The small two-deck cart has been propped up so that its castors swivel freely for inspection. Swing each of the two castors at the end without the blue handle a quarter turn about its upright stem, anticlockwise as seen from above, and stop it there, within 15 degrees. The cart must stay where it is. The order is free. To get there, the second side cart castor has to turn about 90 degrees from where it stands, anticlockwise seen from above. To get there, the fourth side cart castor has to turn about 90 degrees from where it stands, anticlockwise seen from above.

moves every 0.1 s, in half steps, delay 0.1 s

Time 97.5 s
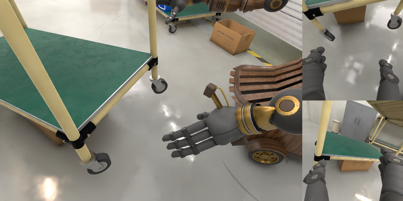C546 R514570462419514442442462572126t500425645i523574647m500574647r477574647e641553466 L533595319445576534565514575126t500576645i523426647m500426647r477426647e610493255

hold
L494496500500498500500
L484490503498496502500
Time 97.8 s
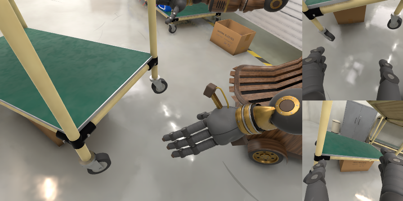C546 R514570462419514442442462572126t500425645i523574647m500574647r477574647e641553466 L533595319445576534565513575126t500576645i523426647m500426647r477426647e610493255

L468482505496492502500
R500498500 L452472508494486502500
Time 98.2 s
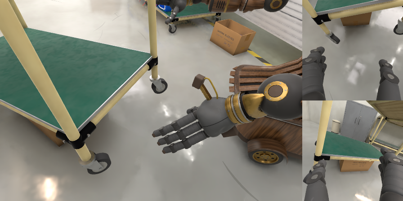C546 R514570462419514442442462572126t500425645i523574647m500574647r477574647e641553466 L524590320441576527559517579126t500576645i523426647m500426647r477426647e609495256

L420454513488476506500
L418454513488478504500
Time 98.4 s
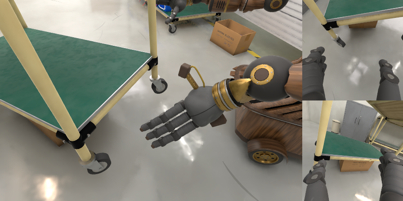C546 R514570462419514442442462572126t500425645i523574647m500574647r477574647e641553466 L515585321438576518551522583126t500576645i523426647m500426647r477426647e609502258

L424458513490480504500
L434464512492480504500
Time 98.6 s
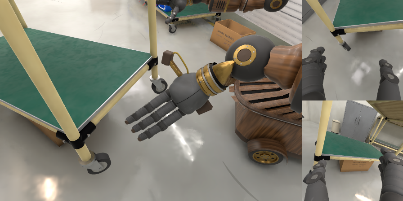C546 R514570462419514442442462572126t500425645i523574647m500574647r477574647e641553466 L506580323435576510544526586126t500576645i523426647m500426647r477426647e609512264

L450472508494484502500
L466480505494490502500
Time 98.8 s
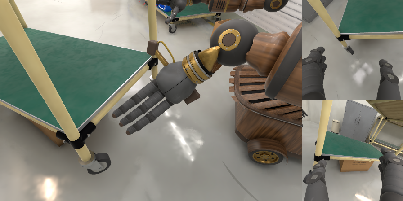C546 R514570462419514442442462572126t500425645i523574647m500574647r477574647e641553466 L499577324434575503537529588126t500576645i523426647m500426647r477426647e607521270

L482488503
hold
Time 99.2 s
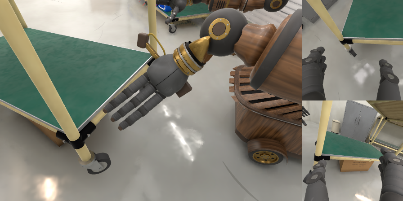C546 R514570462419514442442462572126t500425645i523574647m500574647r477574647e641553466 L496575324434575500534531589126t500576645i523426647m500426647r477426647e605527276

R500502500 L500502500
R500510500e500512500 L500510500e500510500
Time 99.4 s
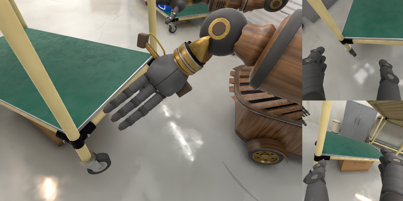C546 R514570462419514442442462572126t500425645i523574647m500574647r477574647e641553466 L496575324434575499534531589126t500576645i523426647m500426647r477426647e605527276

R500522500e500524500 L500522500e500522498
R500532500e500536500 L500532500e500532498
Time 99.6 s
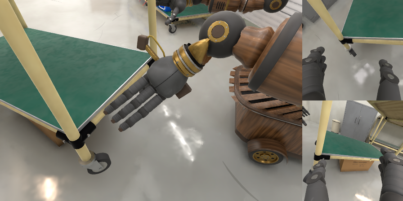C546 R514571462419514442442462572126t500425645i523574647m500574647r477574647e641554466 L496577324434575499534531589126t500576645i523426647m500426647r477426647e605528276

R500540500e500540500 L500540500e500540500
R500548500e500542500 L500548500e504546504
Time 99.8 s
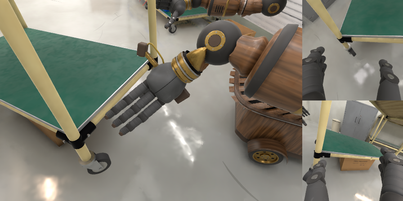C546 R514575462419514442442462572126t500425645i523574647m500574647r477574647e641558466 L496580324434575499534531589126t500576645i523426647m500426647r477426647e605532276

R500550500e498540500 L500550500e504548506
R500544500e500540500 L500544500e502542502
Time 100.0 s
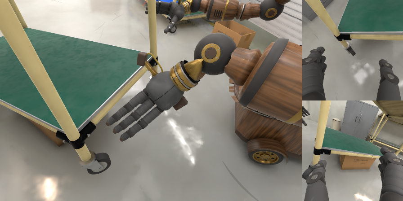C546 R514581462419513442442462572126t500425645i523574647m500574647r477574647e641562466 L496587324434575499534531589126t500576645i523426647m500426647r477426647e606537277

R500538500e500540500 L500538500e500540498
R500538500e500540500 L500538500e500540498
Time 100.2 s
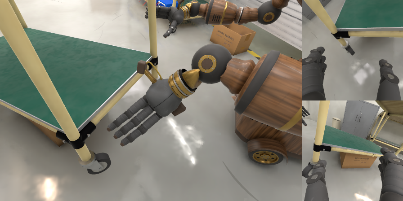C546 R514586463419513442442462572126t500425645i523574647m500574647r477574647e641567466 L496592324434575499534531589126t500576645i523426647m500426647r477426647e606542277

R500540500e500540500 L500540500e500540500
R500538500e500540500 L500538500e500538498
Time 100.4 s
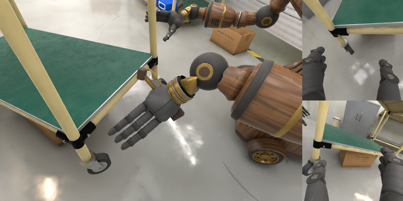C546 R514591462419513442442462572126t500425645i523574647m500574647r477574647e641572466 L496596324434575499534531589126t500576645i523426647m500426647r477426647e606547277

R500538500e500540500 L500538500e500538498
R500540500e500540500 L500540500e500540500
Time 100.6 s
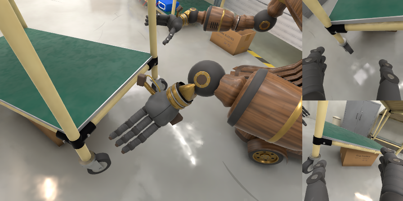C546 R514595462419513442442462572126t500425645i523574647m500574647r477574647e641576466 L496601324434575499534531589126t500576645i523426647m500426647r477426647e606551277

R500540500e500540500 L500540500e500540500
R500540500e500540500 L500538500e500540500
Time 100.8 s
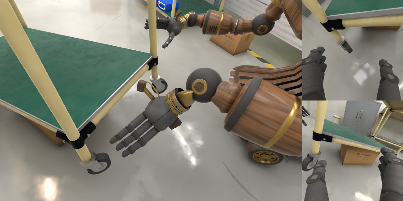C546 R514600463419514442442462572126t500425645i523574647m500574647r477574647e641581466 L496605324434575499534531589126t500576645i523426647m500426647r477426647e606556277

R500538500e500540500 L500538500e500538498
R500538500e500540500 L500538500e500540498
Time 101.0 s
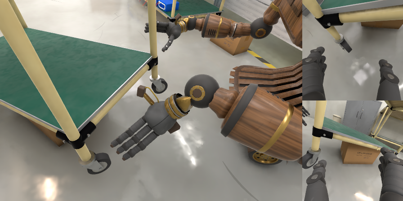C546 R514603462419513442442462572126t500425645i523574647m500574647r477574647e641585466 L496609324434575499534531589126t500576645i523426647m500426647r477426647e606561277

R500538500e502540500 L500538500e500538498
R502540500e500540500 L500540500e500540500
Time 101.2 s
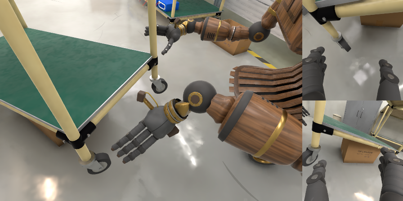C546 R514609462419513442442462572126t500425645i523574647m500574647r477574647e641590466 L496614324434575499534531589126t500576645i523426647m500426647r477426647e606565277

R502538500e502540500 L500538502e500540500
R500534500e500540500 L500534502e498536496
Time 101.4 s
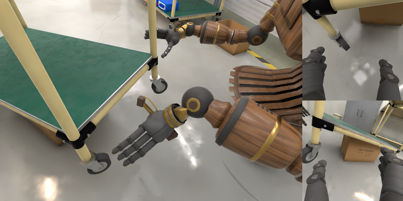C546 R515613462419513442442462572126t500425645i523574647m500574647r477574647e641594466 L496619324434575499534531589126t500576645i523426647m500426647r477426647e606570277

R500526500e500540500 L500526500e496528490
R500516500e500526500 L500516500e496516492
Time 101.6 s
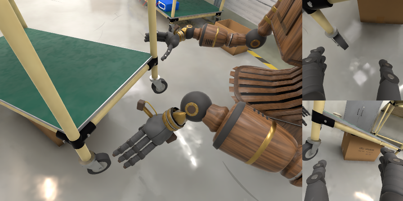C546 R514617462419514442442462572126t500425645i523574647m500574647r477574647e641599466 L496622324434575499534531589126t500576645i523426647m500426647r477426647e606574277

hold
hold
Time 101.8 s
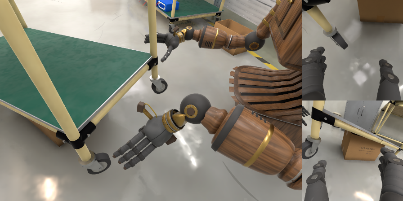C546 R514618462419514442442462572126t500425645i523574647m500574647r477574647e641602466 L496624324434575499534531589126t500576645i523426647m500426647r477426647e605576276

R500500500
hold
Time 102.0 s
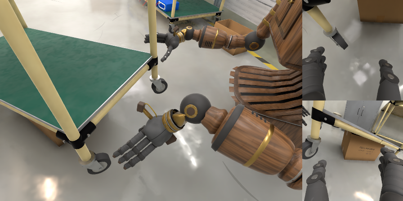C546 R514618462419514442442462572126t500425645i523574647m500574647r477574647e641602466 L496623324434575499534531589126t500576645i523426647m500426647r477426647e605576276

hold
L500512500
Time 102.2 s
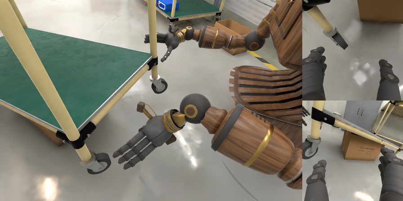C546 R514618462419514442442462572126t500425645i523574647m500574647r477574647e641602466 L496624324434575499534531589126t500576645i523426647m500426647r477426647e605576276

L500528500500498500500
L498548502500496502500
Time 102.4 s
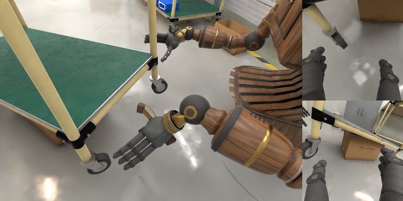C546 R514618462419514442442462572126t500425645i523574647m500574647r477574647e641602466 L496626324434575499534531589126t500576645i523426647m500426647r477426647e605577277

L494560500500496502500
L482560497
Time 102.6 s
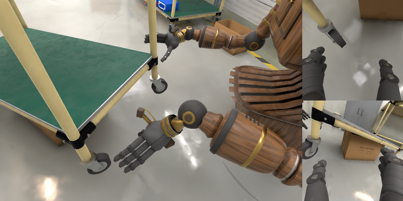C546 R514618462419514442442462572126t500425645i523574647m500574647r477574647e641602466 L495632324433575498532531590126t500576645i523426647m500426647r477426647e608581281

L470554495
L468548499
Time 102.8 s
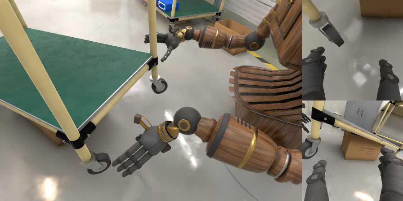C546 R514618462419514442442462572126t500425645i523574647m500574647r477574647e641602466 L493638324433574498531531590126t500576645i523426647m500426647r477426647e609586287

L470538507
L477524519
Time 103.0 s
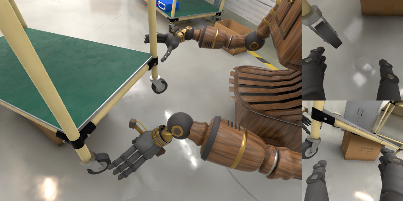C546 R514618462419514442442462572126t500425645i523574647m500574647r477574647e641602466 L489643324433574498531531590126t500576645i523426647m500426647r477426647e607589292

L483514529498500502500
L485510535
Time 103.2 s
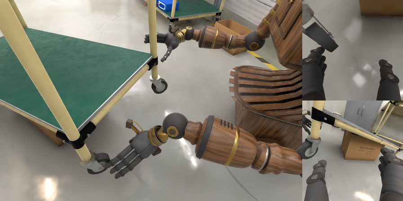C546 R514618462419514442442462572126t500425645i523574647m500574647r477574647e641602466 L487645326433574498531531590126t500576645i523426647m500426647r477426647e605592296

L483508537496500502500
L475508537496502504500
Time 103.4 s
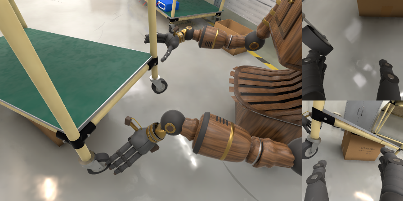C546 R514618462419514442442462572126t500425645i523574647m500574647r477574647e641602466 L485647330433574497531532590126t500576645i523421645m500426647r477426647e605595302

L465508533496504504500i500506503
L459508525496506502500i500508503
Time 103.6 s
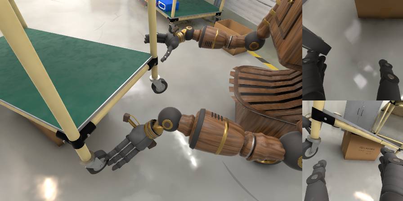C546 R514618462419514442442462572126t500425645i523574647m500574647r477574647e641602466 L482648334431573496530534589126t500576645i523420644m500426647r477426647e604597307

L457508517496506502500i500509504
L456506507i500512505
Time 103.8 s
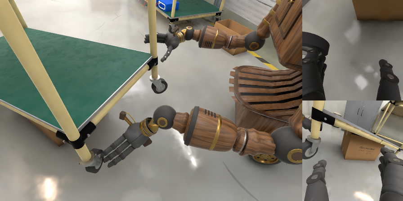C546 R514618462419514442442462572126t500425645i523574647m500574647r477574647e641602466 L478649336431572495531536588126t500576645i523419643m500426647r477426647e601598312

L460504501498506502500i500513505
L468502497i500515506
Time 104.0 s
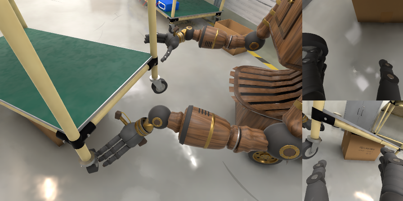C546 R514618463419514442442462572126t500425645i523574647m500574647r477574647e641602466 L474650337430571495530537588126t500576645i523421645m500426647r477426647e597599315

L478502495i500511504
L488500494
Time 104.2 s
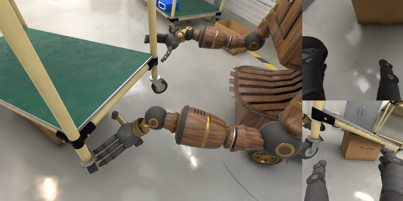C546 R515618462419514442442462572126t500425645i523574647m500574647r477574647e641602466 L471650336429570495531538587126t500576645i523429648m500426647r477426647e595598316

Li500504501
L494500500500502498500i500501500
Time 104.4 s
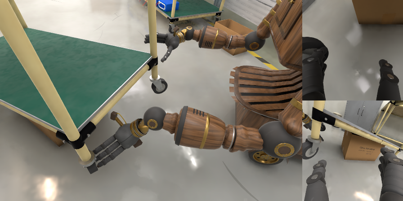C546 R515618462419514442442462572126t500425645i523574647m500574647r477574647e641602466 L471651336429570495531538587126t500576645i523433649m500426647r477426647e594598316

Li500499500
Li500496499
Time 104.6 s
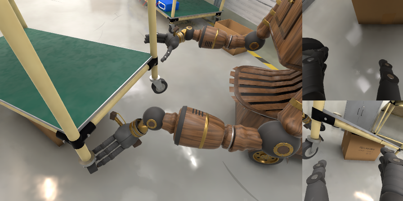C546 R514618463419513442442462572126t500425645i523574647m500574647r477574647e641602466 L470651336429571495532538587126t500576645i523434649m500426647r477426647e593598316

L500500498i500495499
L510498500i500494498
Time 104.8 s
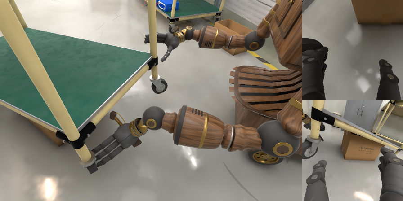C546 R514618463419513442442462572126t500425645i523574647m500574647r477574647e641602466 L470651337429571495532538587126t500576645i523433649m500426647r477426647e593598317

L522494503i500493498
L534492507i500495498
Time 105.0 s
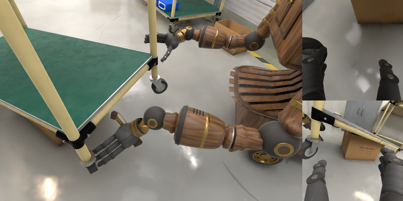C546 R514618463419514442442462572126t500425645i523574647m500574647r477574647e641602466 L472650337430571495532538587126t500576645i523429648m500426647r477426647e594598316

L544488509502500498500
L552482504i500499499
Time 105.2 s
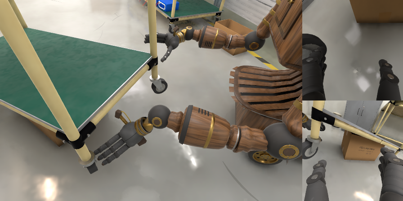C546 R514618463419513442442462572126t500425645i523574647m500574647r477574647e641602466 L475650338430571496532538587126t500576645i523427647m500426647r477426647e597599315

L556478498
L562472494504500500500
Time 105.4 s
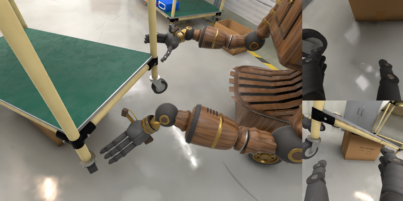C546 R514618462419513442442462572126t500425645i523574647m500574647r477574647e641602466 L482647338430572496532537587126t500576645i523426647m500426647r477426647e602599313

L566468496508502498500
L569472518516504493500
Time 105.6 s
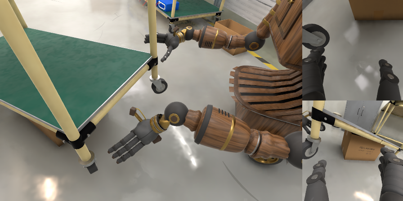C546 R514618462419513442442462572126t500425645i523574647m500574647r477574647e641602466 L489644337430572498533535588126t500576645i523426646m500426647r477426647e608598308

L571480542526504489500
L568490560528504489500
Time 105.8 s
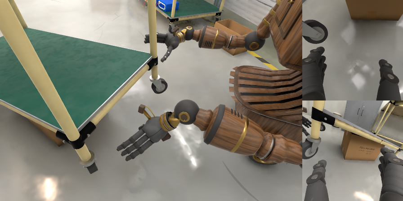C546 R514618462419513442442462572126t500425645i523574647m500574647r477574647e641602466 L497641340433574504535527590126t500576645i523426646m500426647r477426647e613596303

L560496572528504489500
L557498576526504489500
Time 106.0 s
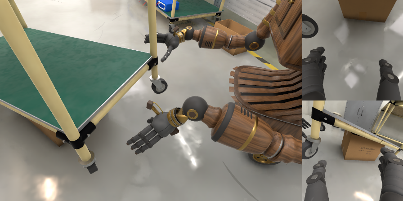C546 R514618462419513442442462572126t500425645i523574647m500574647r477574647e641602466 L505640348436576513537516591126t500576645i523426646m500426647r477426647e618595302

L555498576526506489500
L555500578526506489500
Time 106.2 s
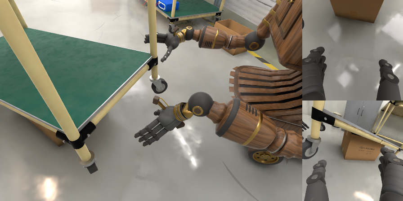C546 R514618462419513442442462572126t500425645i523574647m500574647r477574647e641602466 L511640357439576521539506592126t500576645i523426646m500426647r477426647e623597306

L553500578526504491500
L555500576528504491500
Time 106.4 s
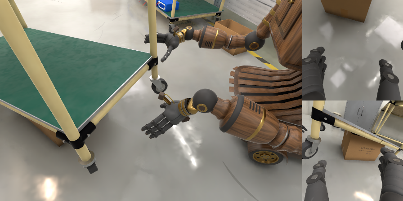C546 R514618462419514442442462572126t500425645i523574647m500574647r477574647e641602466 L517640366443576530541495591126t500576645i523426646m500426647r477426647e627598311

L555500574528506489500
L552500566526506489500
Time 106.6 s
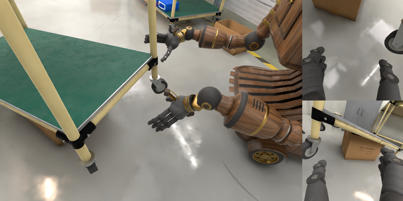C546 R514618462419513442442462572126t500425645i523574647m500574647r477574647e641602466 L524640374446575538541484590126t500576645i523426646m500426647r477426647e633599317

L546498556524504491500
L533496539518504493500
